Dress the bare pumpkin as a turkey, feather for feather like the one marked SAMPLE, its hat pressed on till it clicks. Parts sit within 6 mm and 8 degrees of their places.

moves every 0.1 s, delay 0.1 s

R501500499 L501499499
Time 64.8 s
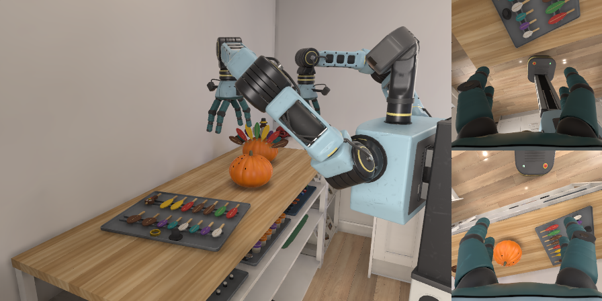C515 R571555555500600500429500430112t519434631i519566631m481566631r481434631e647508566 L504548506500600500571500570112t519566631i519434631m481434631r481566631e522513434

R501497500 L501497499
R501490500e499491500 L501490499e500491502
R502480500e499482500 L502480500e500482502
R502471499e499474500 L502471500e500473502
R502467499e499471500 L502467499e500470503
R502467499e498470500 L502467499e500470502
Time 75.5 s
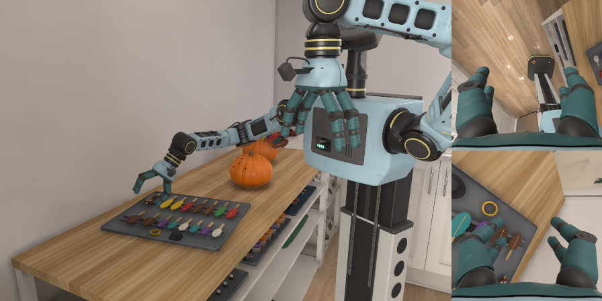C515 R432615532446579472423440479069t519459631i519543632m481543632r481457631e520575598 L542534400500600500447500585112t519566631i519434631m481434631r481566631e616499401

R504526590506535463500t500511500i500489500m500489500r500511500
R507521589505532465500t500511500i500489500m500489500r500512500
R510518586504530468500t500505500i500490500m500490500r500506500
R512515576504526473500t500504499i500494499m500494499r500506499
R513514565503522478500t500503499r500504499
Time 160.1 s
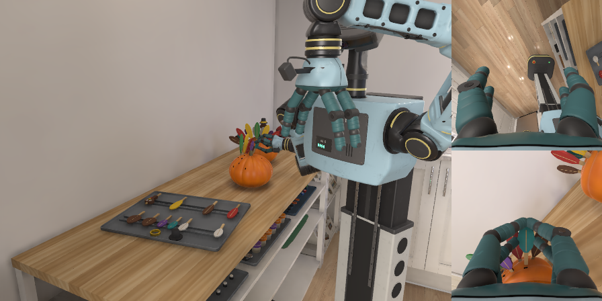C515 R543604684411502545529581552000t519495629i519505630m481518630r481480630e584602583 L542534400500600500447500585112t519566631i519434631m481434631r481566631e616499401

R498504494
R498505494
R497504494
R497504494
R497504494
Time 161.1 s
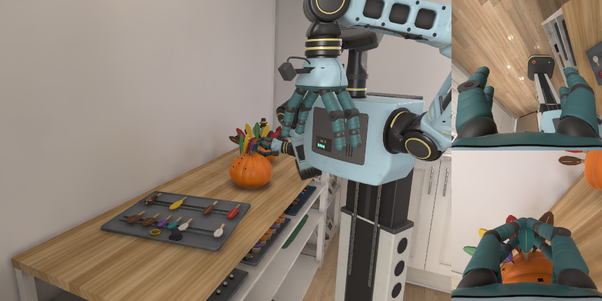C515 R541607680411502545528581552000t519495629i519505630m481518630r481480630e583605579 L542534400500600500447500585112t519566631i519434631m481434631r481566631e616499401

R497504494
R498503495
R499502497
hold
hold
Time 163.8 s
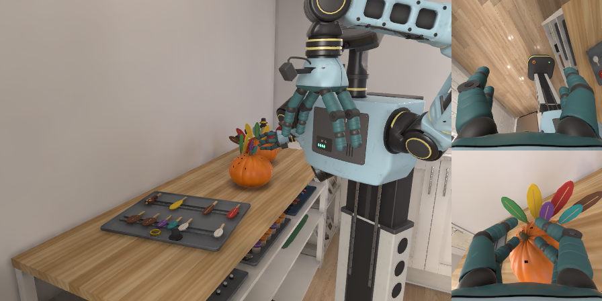C515 R542597650406531516531553579025t519479632i519520631m481521631r481480631e597601569 L543534400500600500447500585112t519566631i519434631m481434631r481566631e616499401

R449504425510459473500
R446509427509460476500
R444514429508461479500e488495529
R443517430507462481500e480498533
R441520431506465483500
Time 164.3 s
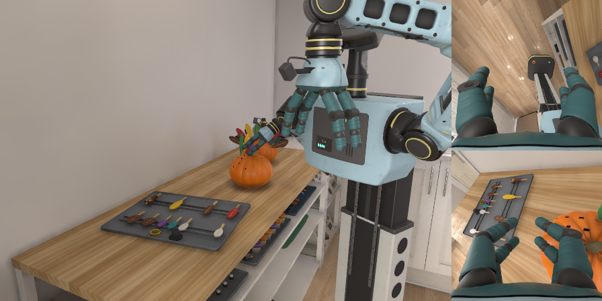C515 R523598620426563477499534594025t519479632i519521631m481521631r481479631e600596575 L542534400500600500447500585112t519566631i519434631m481434631r481566631e616499401

R440521432506467485500
R440523433507469487500
R440523434508470489500
R439524434509471491500
R439524434510472492500
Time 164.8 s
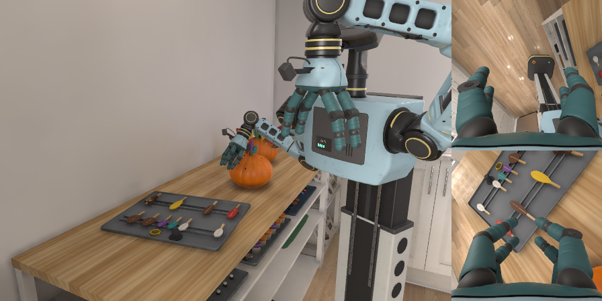C515 R500607594456578457465529589025t519479632i519521631m481521631r481479631e587596589 L542534400500600500447500585112t519566631i519434631m481434631r481566631e616499401

R439524434511474493500
R439524433512475495500
R440523433514476496500
R440522432516477497500
R442520434517478498500
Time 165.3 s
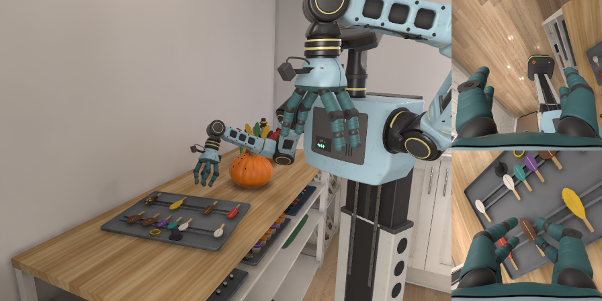C515 R476618568480588457437523575025t519479632i519521631m481521631r481479631e559594600 L542534400500600500447500585112t519566631i519434631m481434631r481566631e616499401

R445518437518479499500
R450515443518481500500
R454512449518483500500e426482461
R457510452518483500500
R459508452518483500500
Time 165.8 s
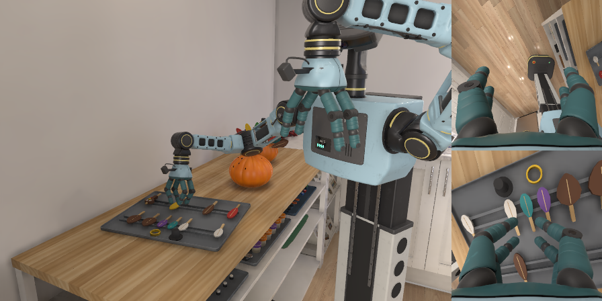C515 R455626543495597475419511558025t519479632i519521631m481521631r481479631e524583595 L542534400500600500447500585112t519566631i519434631m481434631r481566631e616499401

R462507453517483500500
R467506456515484501500
R475506465512486501500
R483506474509489501500
R490505485505492500500
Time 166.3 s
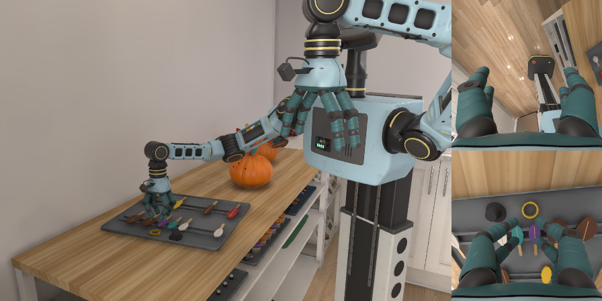C515 R441630526500600495408502540025t519479632i519521631m481521631r481479631e506582571 L542534400500600500447500585112t519566631i519434631m481434631r481566631e617499401

hold
hold
hold
R501499500500500501500
hold
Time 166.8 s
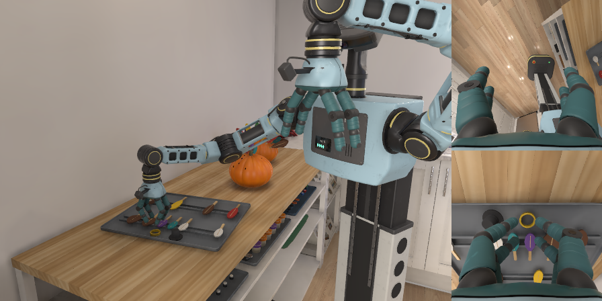C515 R439631523501600500406501534025t519479632i519521631m481521631r481479631e503581564 L542534400500600500447500585112t519566631i519434631m481434631r481566631e617499401

hold
hold
R501507501500501500500
R500515502
R500522502
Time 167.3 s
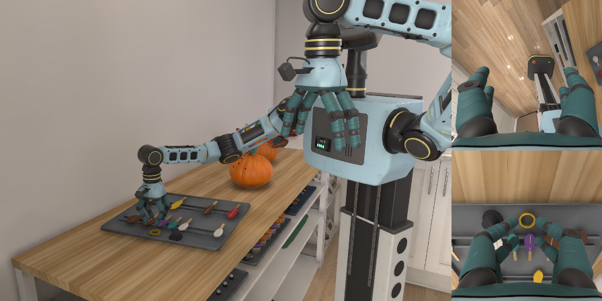C515 R439632522500600500406500534025t519479632i519521631m481521631r481479631e503581564 L542534400500600500447500585112t519566631i519434631m481434631r481566631e617499401

R500524501
R501522500
R502519500
R502514501
R502510501
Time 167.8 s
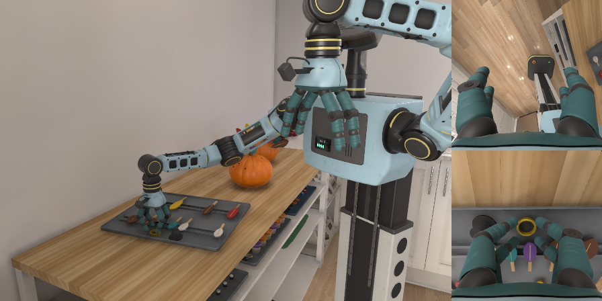C515 R438640523500600500406500534025t519479632i519521631m481521631r481479631e504583563 L542534400500600500447500585112t519566631i519434631m481434631r481566631e617499401

R501506501
R501503500
hold
hold
Rt500507500i500494500m500495500r500505500
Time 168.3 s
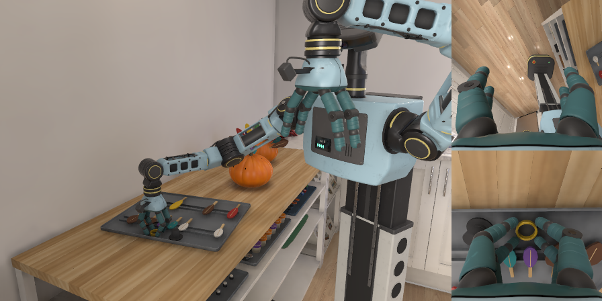C515 R438643523500600500406500534025t519479632i519521631m481521631r481479631e504584562 L542534400500600500447500585112t519566631i519434631m481434631r481566631e617499401

hold
Rt500507500i500494500m500494500r500505500
Rt500507500i500494500m500494500r500506500
Rt500505498i500494498m500494498r500506498
Rt500513494i500482492m500482492r500518492
Rt500519489i500472484m500471484r500528485
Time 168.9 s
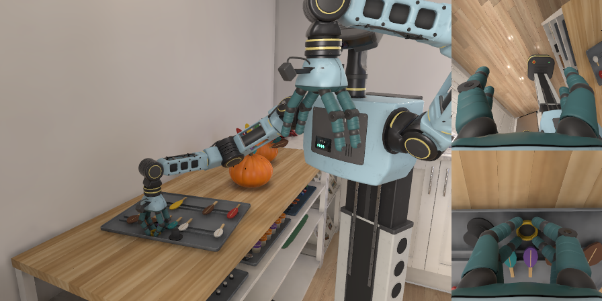C515 R438643523500600500406500534013t519487632i519515632m481517632r481484632e504584562 L542534400500600500447500585112t519566631i519434631m481434631r481566631e617499401

Rt500520489i500470482m500469482r500530483
Rt499514492i500476486m500475486r500524486
R501499500t498511494i500476486m500475486r500526485
R501496500i500475485m500474485
R502490500
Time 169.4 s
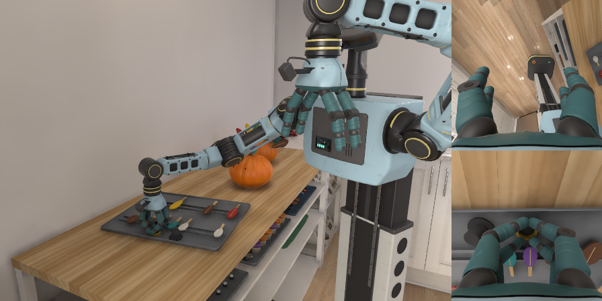C515 R438643523500600500406500534000t520496627i519509629m481511629r481488630e504584562 L542534400500600500447500585112t519566631i519434631m481434631r481566631e617499401

R502485501
R502481501
R501481501
R501486501
hold
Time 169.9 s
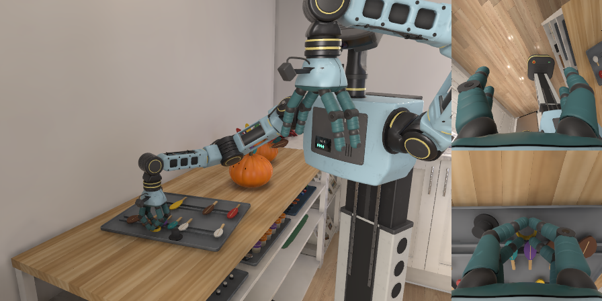C515 R438638523500600500406500534000t520496627i519509629m481511629r481487630e504583563 L542534400500600500447500585112t519566631i519434631m481434631r481566631e617499401

hold
R501498500
hold
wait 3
R506493498500491500500
R511487496500480500500
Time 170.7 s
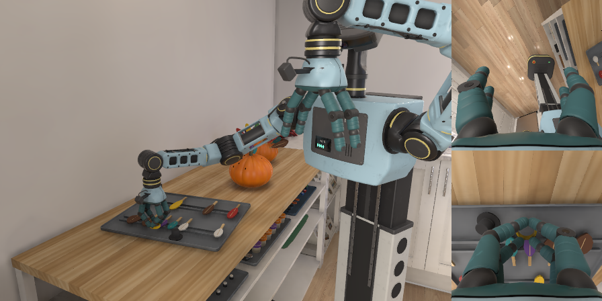C515 R438636523500600500406500534000t520496627i519509629m481511629r481487630e504582564 L542534400500600500447500585112t519566631i519434631m481434631r481566631e617499401

R519484492500467500500
R526484489500458500500
R532488488500453500500
R534492487500452500500
R533498488500456499500
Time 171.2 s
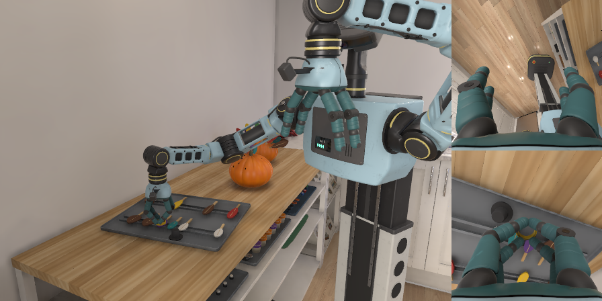C515 R445631520499600500400499494000t520496627i519509629m481511629r481487630e505582568 L542534400500600500447500585112t519566631i519434631m481434631r481566631e617499401

R530502489500462499500
R525507492500470499500
R519509494500478499500
R512508497500486499500
R506505499
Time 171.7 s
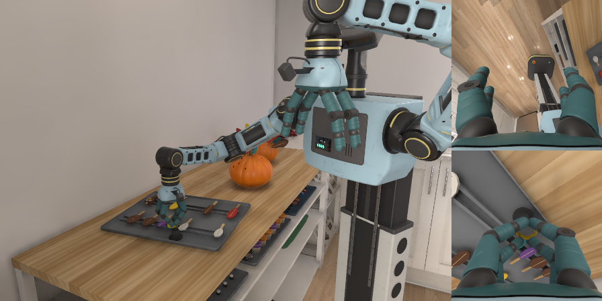C515 R456632516500600500415500447000t520496627i519509629m481511629r481487630e507583573 L542534400500600500447500585112t519566631i519434631m481434631r481566631e617499401

R503502500
hold
hold
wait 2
R501500501
R502502502500500501500
